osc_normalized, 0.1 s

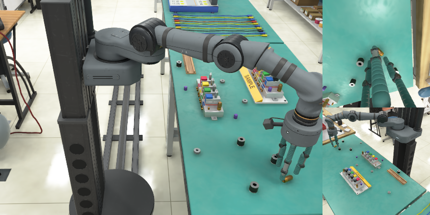R 606 -403 36, 1 1 -100, 38 -93 -1, 49. Base. Camera 165 -1079 759, 5 81 -58, 100 -5 3

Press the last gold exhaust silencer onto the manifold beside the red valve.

[0.001, 0.000, -0.032, -0.014, 0.005, 0.000, 0.24, 0.000, 0.000, 0.000]
